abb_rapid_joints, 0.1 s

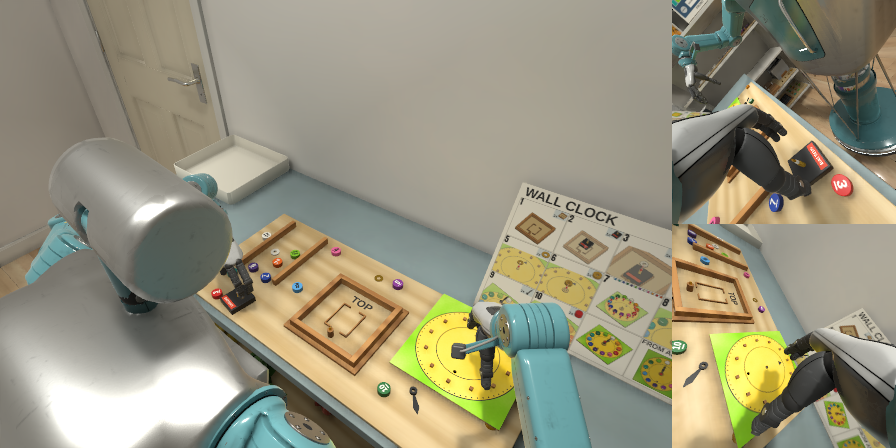R joints 46 67 -20 120 79 -77 4, 479 -303 150, 0 0 -100, 82 57 0, 96, tips 15 -12 123, 21 106 124, 4 106 125. L joints 42 65 -30 125 103 -82 -52, 360 232 83, 0 0 -100, 18 98 0, 76, tips 15 -1 125, 21 -92 126, 4 -92 125. Torso joints 226. Base. Camera -8 -421 801, 58 52 -62, 64 -77 -4
T_ROB_R: MoveAbsJ [46.5,67.1,-19.8,120.3,79.0,-77.1,4.1], vmax, fine, tool0;
T_ROB_R: g_MoveTo 96.0;
T_ROB_R: Set_thumb [15.0,-12.0,123.1];
T_ROB_R: Set_index [21.2,105.6,124.3];
T_ROB_R: Set_middle [4.1,106.3,125.3];
T_ROB_L: MoveAbsJ [42.4,64.8,-30.1,125.2,103.4,-82.4,-52.0], vmax, fine, tool0;
T_ROB_L: g_MoveTo 76.0;
T_ROB_L: Set_thumb [15.3,-1.3,124.6];
T_ROB_L: Set_index [21.1,-92.3,125.7];
T_ROB_L: Set_middle [4.2,-92.3,125.3];
Set_torso [226.0];
Set_base [0.0,0.0,0.0];

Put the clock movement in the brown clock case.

T_ROB_R: Set_middle [4.0,106.3,125.3];
T_ROB_L: MoveAbsJ [40.9,64.8,-30.5,124.8,102.3,-81.3,-53.2], vmax, fine, tool0;
T_ROB_L: g_MoveTo 76.5;
T_ROB_L: Set_thumb [15.4,-1.0,124.5];
T_ROB_L: Set_index [21.0,-92.8,125.5];
T_ROB_L: Set_middle [4.1,-92.7,125.3];
